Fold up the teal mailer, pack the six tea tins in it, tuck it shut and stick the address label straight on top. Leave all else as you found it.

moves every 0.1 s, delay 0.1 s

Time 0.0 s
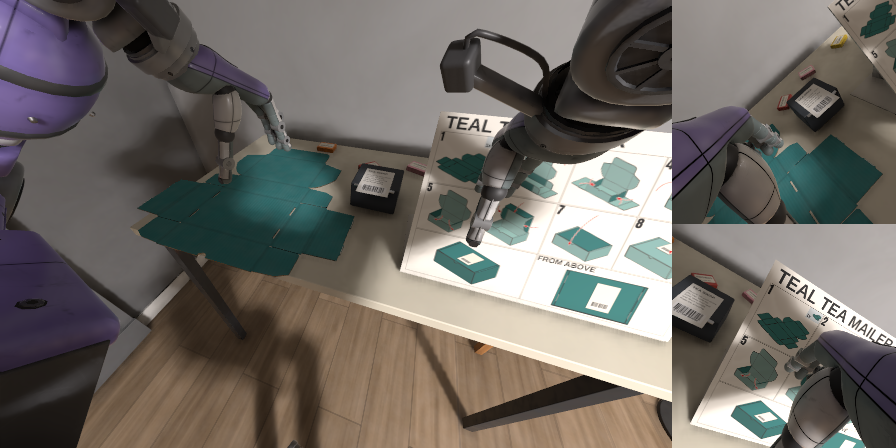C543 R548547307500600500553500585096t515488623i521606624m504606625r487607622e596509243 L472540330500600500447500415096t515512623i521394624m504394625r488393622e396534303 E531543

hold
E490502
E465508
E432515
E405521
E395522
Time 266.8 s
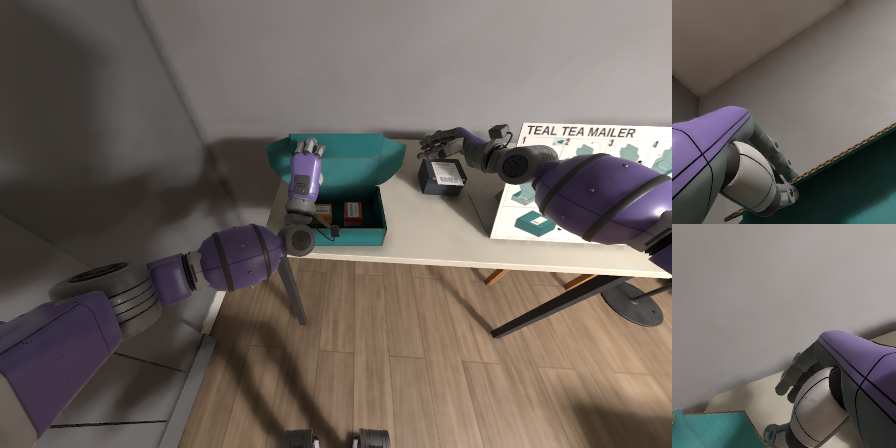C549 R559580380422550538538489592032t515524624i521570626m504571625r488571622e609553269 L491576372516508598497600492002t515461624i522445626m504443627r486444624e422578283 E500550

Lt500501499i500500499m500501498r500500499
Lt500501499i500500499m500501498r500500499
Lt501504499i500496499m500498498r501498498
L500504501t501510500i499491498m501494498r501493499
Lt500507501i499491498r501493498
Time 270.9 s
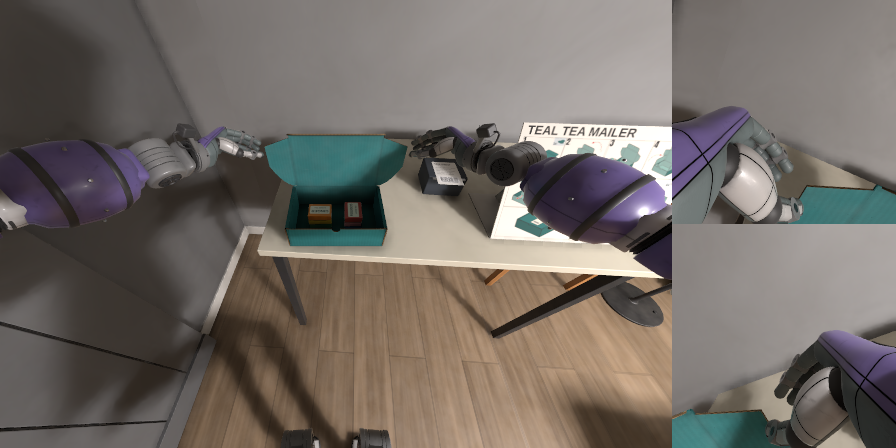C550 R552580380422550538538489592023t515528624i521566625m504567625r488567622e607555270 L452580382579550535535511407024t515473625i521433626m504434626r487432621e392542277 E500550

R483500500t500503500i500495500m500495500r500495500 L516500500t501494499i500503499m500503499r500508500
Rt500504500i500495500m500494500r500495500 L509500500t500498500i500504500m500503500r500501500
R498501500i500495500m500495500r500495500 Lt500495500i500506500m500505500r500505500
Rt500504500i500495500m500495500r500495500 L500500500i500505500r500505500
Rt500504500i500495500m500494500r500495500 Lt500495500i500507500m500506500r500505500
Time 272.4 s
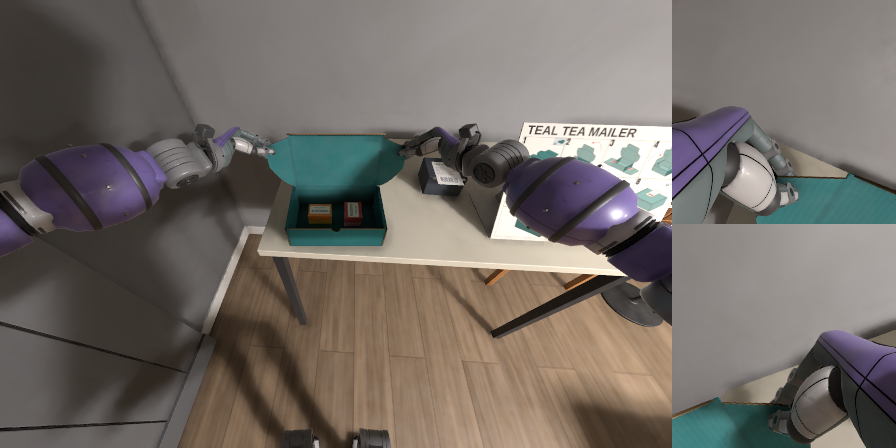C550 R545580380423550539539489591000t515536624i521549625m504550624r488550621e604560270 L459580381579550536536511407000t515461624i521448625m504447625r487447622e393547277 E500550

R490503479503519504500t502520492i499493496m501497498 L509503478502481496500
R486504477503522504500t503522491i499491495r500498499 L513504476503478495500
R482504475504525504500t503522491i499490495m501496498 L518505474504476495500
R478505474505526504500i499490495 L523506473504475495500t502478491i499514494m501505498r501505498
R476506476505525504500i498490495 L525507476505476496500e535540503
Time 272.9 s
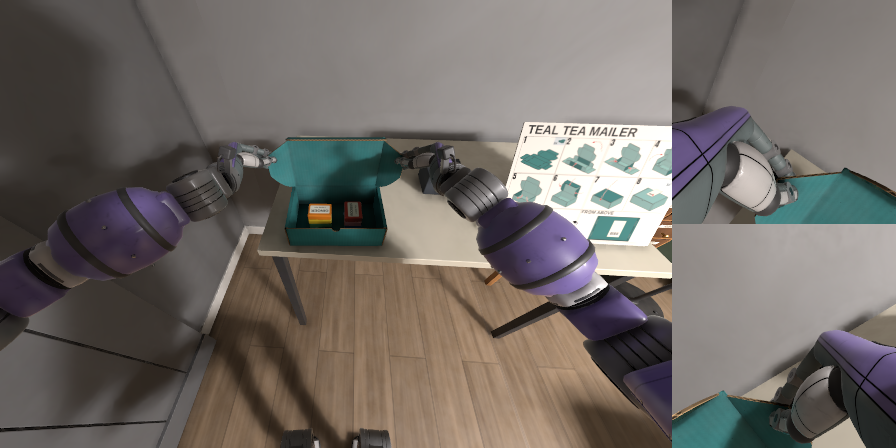C550 R542581371435545561564489576000t515537624i521550625m504550624r488550621e594583259 L461580372566545560562512423000t515460624i521448626m504447624r487447622e395566268 E500550

R475509478505524504500 L527510478505477496500e542538506
R476512479506521504500i498489495m500499500 L526513479506480496500m500502500r500501500e543535503
R478516479506517503500 L524516479506483496500e539531499
R482520479506511503500 L519519479506489497500
R487523480506506502500 L515523480505494498500
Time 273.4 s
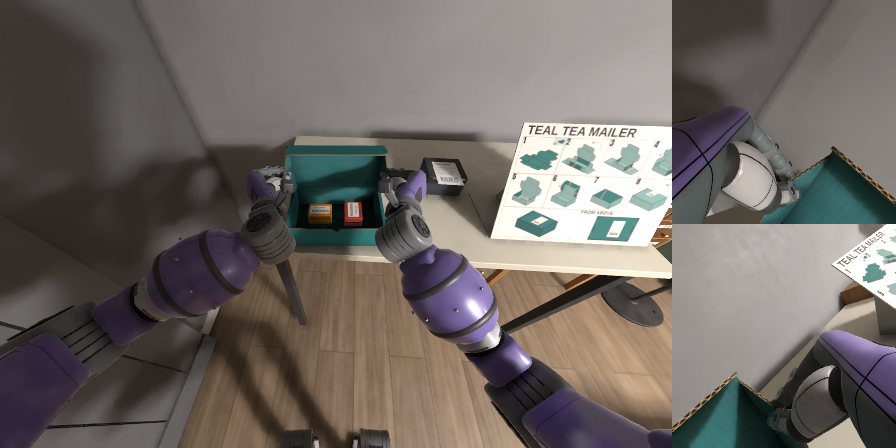C550 R532585359466533588591488539000t516536624i520551626m505549624r488549620e567601251 L471585360537533587590512458000t517461624i522447626m504449624r488451621e414585269 E500550

R491526481505502502500 L510526482505498498500t499477490m500501499r500501499
R494529483505501502500 L507529484505500498500
R497529486504500502500t501522491i500487494r500499500 L503528487504501498500e504513479
R501527489502499501500 L499527490502501499500e503513477
R503520493501498500500 L497520493501502500500t499489496i498509497m500501500e501510481
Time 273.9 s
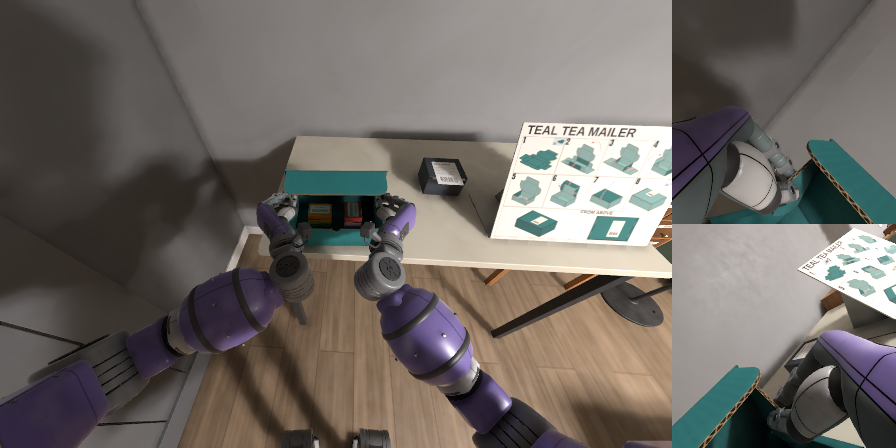C549 R530595351473522594595488530000t516537624i519552626m505550624r488549620e562605239 L473595352531522593593512466000t517460624i523444627m504448624r488452620e419593261 E500550

R502512498 L499511497t501500500i500499500m500501500
Ri500485493r500499500 Lt501502500m500499500r500499500
L502502501t501502500i500498500m500499499r500498500
Lt500502500i500498500m500498499r500497500
Lt500503500i500498500m500497500r500496500
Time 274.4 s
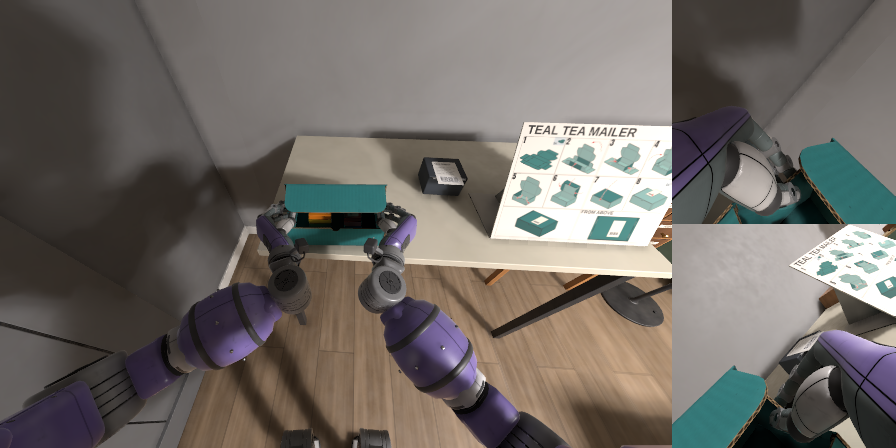C550 R531601348472520594594488531000t515538624i518553626m505551624r488547620e563606236 L472601349532521593593512465003t517462624i523442627m504446625r488452620e419595256 E500550

Lt499508500i500490499m500491500r500492500
Lt499510500i500489498m500489500r500488501
Lt498508500i499489497m500487500
Rt501520491m500496498r500499500 Li498497499m500493501r500490502
Li498502500m500498501
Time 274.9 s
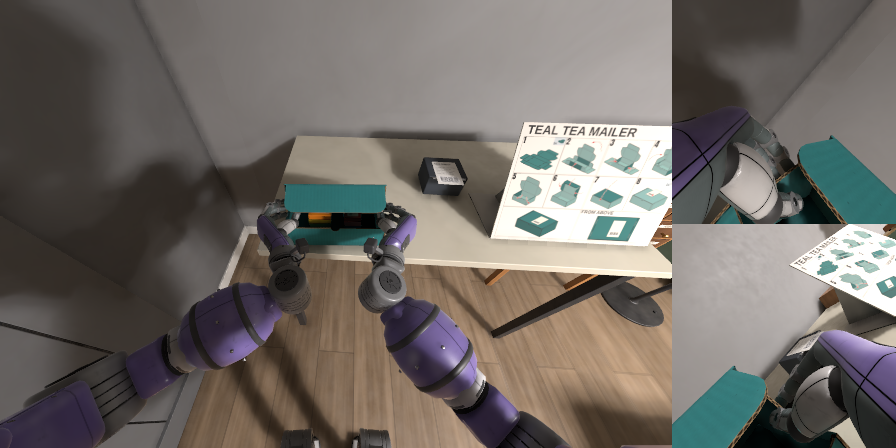C550 R531601348472520594594488531000t515538624i518552626m505551624r488547620e563606236 L472601349532521592593512465024t516471624i523431625m504435625r488439621e419595256 E500550

Li499504501m500502500
L499499492498502500500t500503500i500500501m500499500r500495500
L498497478496505501500i500499500
L496495465494508506500t500506500i500495500m500495500r500494500
L494494459495509512500t500510500i500491500m500491500r500490500e467486480
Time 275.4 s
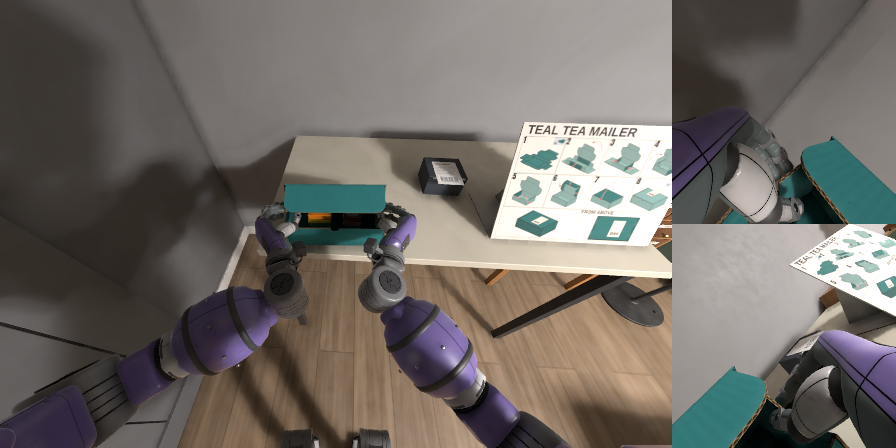C550 R531601348472520594594488531000t515538623i518552626m504551624r488546620e563605236 L472601347534523591592512463027t515474624i521432626m504432625r488432622e416595253 E500550

L498492460497509518500t500514500i500486500m500486500r500488500e471485485
L506488466498509522500t500517500i500484500m500483500r500484500e482489492
L517482476497509525500m500488500e494495504
L528475492494510525500e508499519
L535471507491511525500e518500534
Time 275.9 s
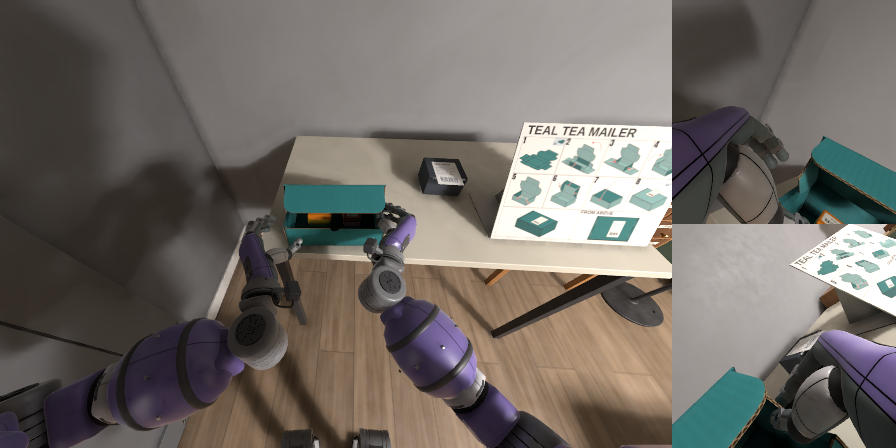C550 R531601348472520594594488531000t515538623i518552626m504551624r488546620e563606236 L473596327538541583577536447065t515493624i521413626m504413625r488413622e405589248 E500550

L535470519489511523500e523495545
L531471526488512522500
L527474531486514521500
L522480531485514520500
Rt500520492i502484493r500499500 L519486529485514519500
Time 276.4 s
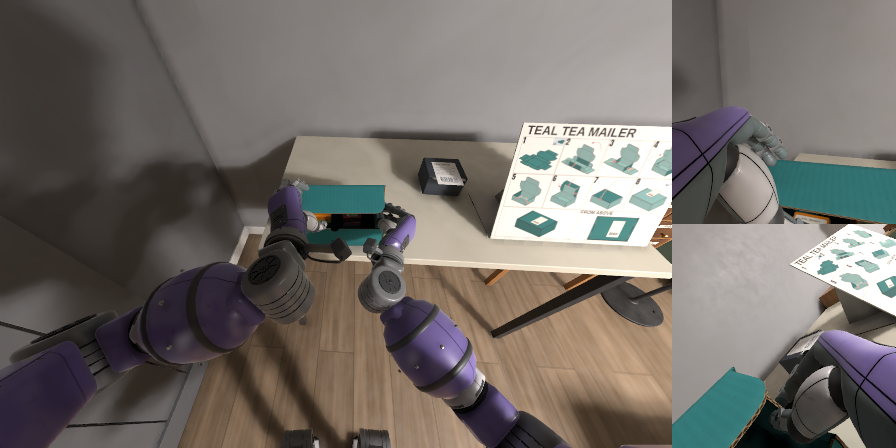C550 R531601348472520594594488531000t515538623i518552625m504551624r488546620e563606236 L490583335530570564545549425069t515496624i521412626m504411625r488411622e416586270 E500550

L516492525485515518500e511471536
Ri500486494 L515497522484516517500e509471532
Ri495493497m500498499 L514503517484516516500e510474525
L515507513484517516500
Ri497489495r500499500 L515511509485517516500
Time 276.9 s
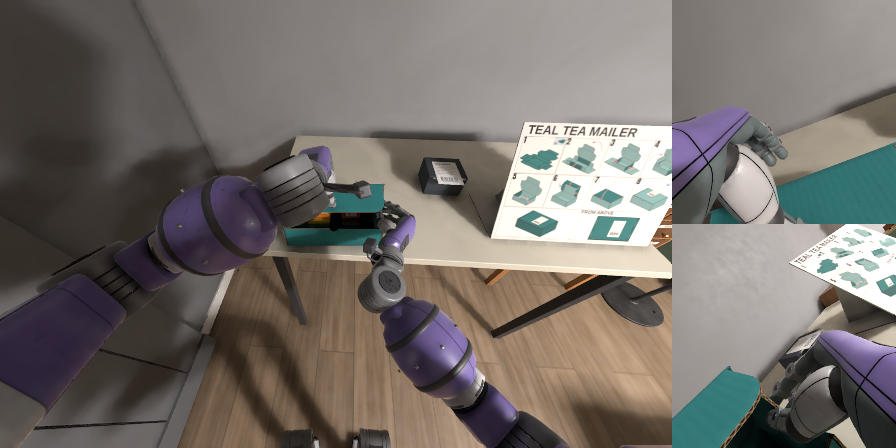C550 R531601348471521594594488531000t517537624i523552626m504550624r488545620e563606236 L499580346517592535507535406069t515496624i521412626m504411625r488411622e423572287 E500550

Ri498486494 L516514506485517516500
Rt497517493i498487494 L513511503489513512500
Rt498519492i498486494 L507506501494507506500
hold
hold
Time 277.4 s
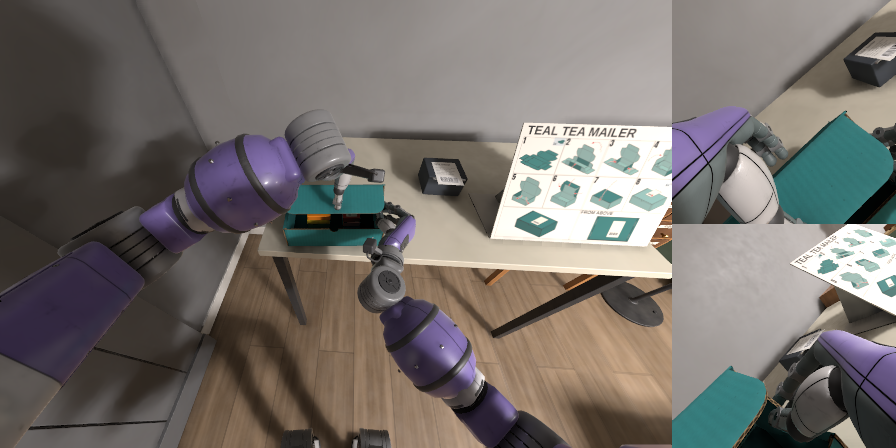C550 R530601348471521594594488531000t516538624i520553626m504550624r488544620e563606236 L504586348500599513478512403070t515496624i521412626m504411625r488411622e431564294 E500550

Ri500485494
L499501501497500500500t500495500i500504500m500505500r500504500
L497502502492500500500
Rt499510496i499493497m500498499 L496502502491499500500
Rt499500500i499500500m500500501 Lt500493500i500502500m500501500
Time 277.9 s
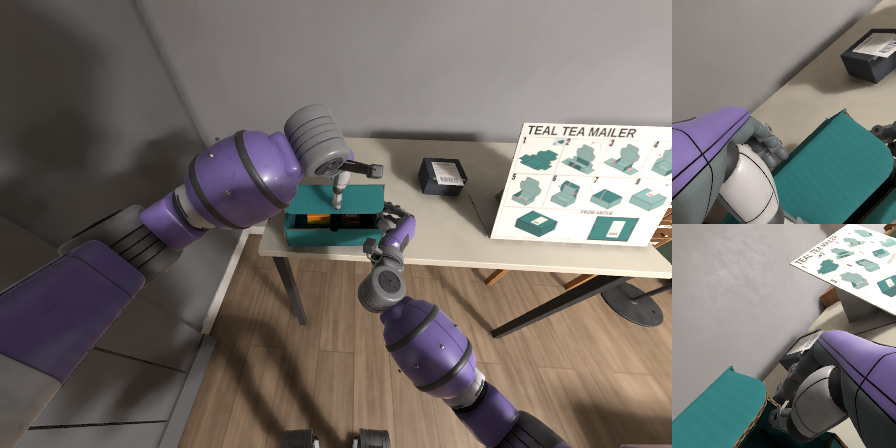C550 R531601348471521594594488531000t516538624i521553626m504551624r488544620e563606236 L504586348500600507477507403064t515493624i521415626m504415625r488414622e431564295 E500550

Rt500499500i499501500m500501500r500501500 L500500500498500500500t500492500i500503500m500501500r500505500
Rt500499500i499502500m500502500r500502500 L500500500
Rt500499500i499502500m500503500r500503500 Lt500493500i500505500m500503500r500505500
Rt499498500i500503500m500504500r500504500 Lt500494500r500504500
Rt499492500i500511500m500511501r499514501 Lt500496500
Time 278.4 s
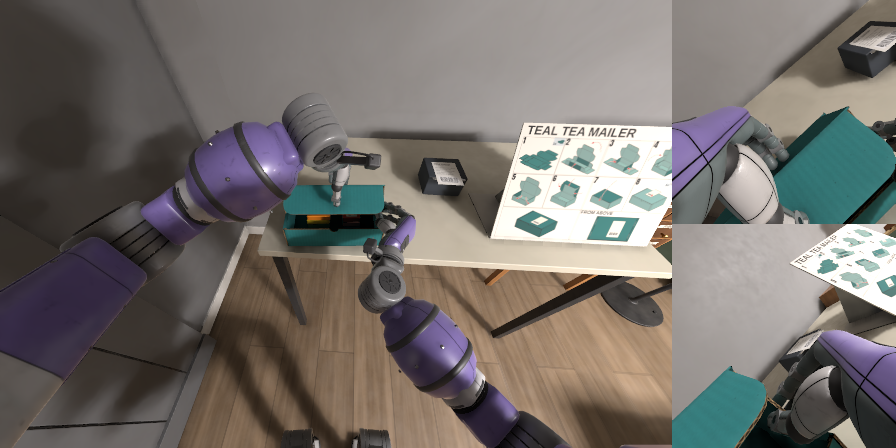C550 R531602348471521593594488532003t516535624i520555626m504552624r488546620e563606236 L503586348500600502478502402055t515486624i521416626m504417625r488419622e432563295 E500550

Rt499489500i501512500m500512501r499516501 Lt500498500m500502500r500503500
Rt499493500i501509500r500513501 Lt500500499
Rt500498500m500505500r500510501 Lt500501500i500503500
Rt500501500 Lm500501500
Rr500504500 Li500502500
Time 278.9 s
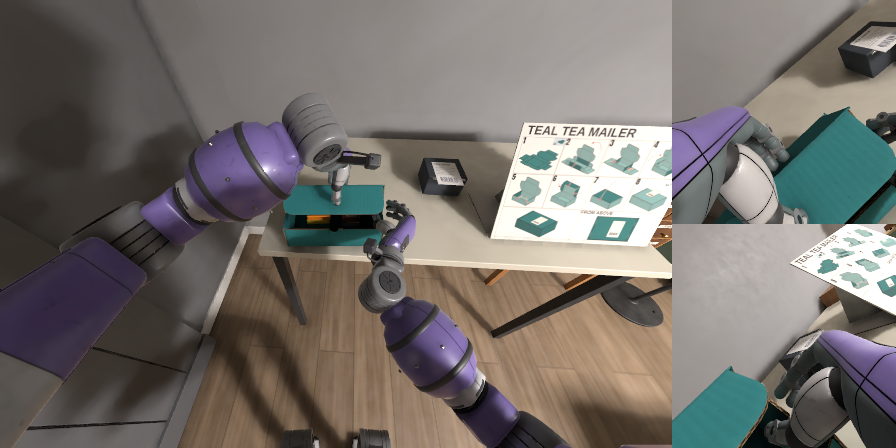C550 R531602348471521593594488532025t515526624i521566626m504565625r487563621e563606236 L503586348500600502478502402052t515485624i521417626m504419626r488423622e432563295 E500550

R500499491498498500500t500498500i500503499m500503500r500504500 Lt500501500
R499497477495494499500m500503500
R504497472493488495500t500505500i500494500m500495500r500495500e535493481
R510498480492483490500t500505500i500496500m500495500r500494500e552484489 Lt500501500
R516500493492479487500i500496500m500495500e562474501
